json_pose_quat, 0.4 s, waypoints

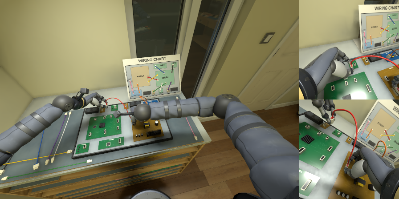R 506 43 73, -5 16 -99, 99 10 -3, 8, tips 16 31 124, 16 63 125, 7 45 63, -10 43 56, -22 42 51. L 609 202 123, 5 -59 -80, -100 -9 0, 8, tips 15 -32 125, 15 -64 126, 7 -44 66, -10 -42 58, -22 -41 53. Base. Camera 130 -8 626, 70 -8 -71, -11 -99 0
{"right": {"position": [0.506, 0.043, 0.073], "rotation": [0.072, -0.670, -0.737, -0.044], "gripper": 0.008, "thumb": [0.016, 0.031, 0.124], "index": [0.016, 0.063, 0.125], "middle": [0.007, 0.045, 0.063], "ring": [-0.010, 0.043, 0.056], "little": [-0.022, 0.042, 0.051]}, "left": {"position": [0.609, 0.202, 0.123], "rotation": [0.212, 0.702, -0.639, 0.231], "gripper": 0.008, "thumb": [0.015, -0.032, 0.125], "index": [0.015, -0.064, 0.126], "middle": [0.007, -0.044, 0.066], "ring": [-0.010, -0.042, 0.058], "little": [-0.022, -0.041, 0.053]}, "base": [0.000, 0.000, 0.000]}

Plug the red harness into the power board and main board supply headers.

{"right": {"position": [0.506, 0.040, 0.072], "rotation": [0.074, -0.669, -0.727, -0.133], "gripper": 0.000, "thumb": [0.017, 0.043, 0.121], "index": [0.017, 0.052, 0.122], "ring": [-0.010, 0.043, 0.055], "little": [-0.021, 0.042, 0.051]}, "left": {"gripper": 0.000, "thumb": [0.015, -0.038, 0.123], "index": [0.016, -0.057, 0.124], "middle": [0.007, -0.045, 0.066], "little": [-0.021, -0.041, 0.052]}}
